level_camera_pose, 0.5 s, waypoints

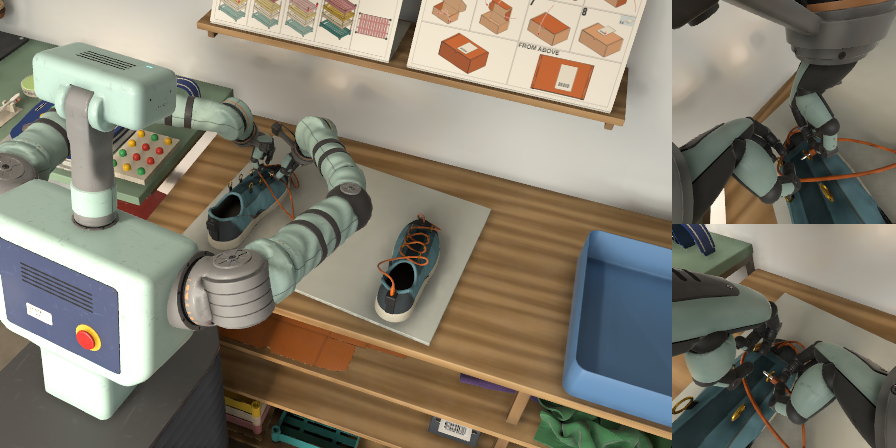R -89 1054 1230, -60 76 -24, 25 46 85, 0, tips 15 31 91, 16 45 92, 5 38 53. L -121 1033 1250, 5 99 -11, -42 -8 -90, 5, tips 14 -27 91, 15 -53 92, 5 -36 62. Base. Camera 1123, 4 70 72, 100 -5 0
R478763557440576476525546585000t500500500i500500500m500500500 L470758563505599489458492410005t500500500i500500500m500500500 B500500500

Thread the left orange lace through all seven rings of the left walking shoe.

R477763558442578474526547584000t501515490i503485489 L471761561505599489458492410005t500501500
